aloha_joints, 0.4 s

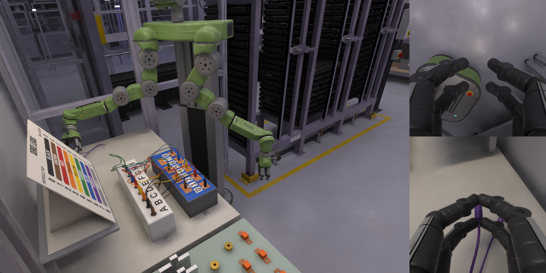R joints 42 7 61 14 87 -102 26, 587 -374 911, 56 60 -57, 73 -69 0, 0, tips 19 -4 147, 18 7 148, -18 10 148, -18 -7 147. L joints 105 -35 76 23 159 75 -98, 4 489 670, 0 1 -100, 89 47 0, 24, tips 18 20 146, 18 -20 147, -18 -20 147, -18 20 147. Torso joints 740. Base. Camera 1123 811 1586, -74 -47 -49, -51 86 -6
[1.829, -0.617, 1.334, 0.405, 2.775, 1.315, -1.714, 0.19, 0.018, 0.020, 0.146, 0.018, -0.020, 0.147, -0.018, -0.020, 0.147, -0.018, 0.020, 0.147, 0.729, 0.130, 1.071, 0.237, 1.520, -1.772, 0.457, 0.00, 0.019, -0.004, 0.147, 0.018, 0.007, 0.148, -0.018, 0.010, 0.148, -0.018, -0.007, 0.147, 0.740, 0.000, 0.000, 0.000]

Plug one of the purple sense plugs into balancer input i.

[1.829, -0.616, 1.334, 0.405, 2.775, 1.315, -1.715, 0.19, 0.018, 0.020, 0.146, 0.018, -0.020, 0.147, -0.018, -0.020, 0.147, -0.018, 0.019, 0.147, 0.569, 0.300, 1.153, 0.136, 1.437, -2.078, 0.607, 0.00, 0.019, 0.009, 0.141, 0.018, -0.012, 0.138, -0.018, -0.008, 0.139, -0.018, 0.009, 0.139, 0.740, 0.000, 0.000, 0.000]
